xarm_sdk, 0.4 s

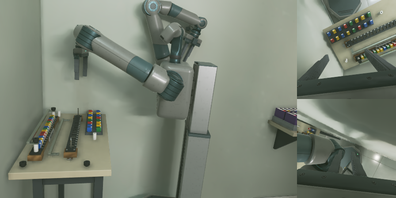R -8 -309 415, 33 -5 -94, -83 -49 -26, 30. L 600 -54 280, 0 1 -100, 0 100 1, 128. Base. Camera 105 1355 545, 5 -97 -25, -99 -8 9
right.set_servo_cartesian([-8.1, -309.1, 415.4, -164.3, -11.9, -62.5])
right.set_gripper_position(202)
left.set_servo_cartesian([599.7, -53.8, 280.0, 179.5, 0.0, -180.0])
left.set_gripper_position(850)
base.move(0.0, 0.0, 0.0)

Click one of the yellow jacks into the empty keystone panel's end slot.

right.set_servo_cartesian([-7.0, -304.0, 416.2, -164.6, -12.1, -62.5])
left.set_servo_cartesian([600.9, -49.0, 279.5, 180.0, -0.1, -179.9])
base.move(0.6, 2.2, 0.1)
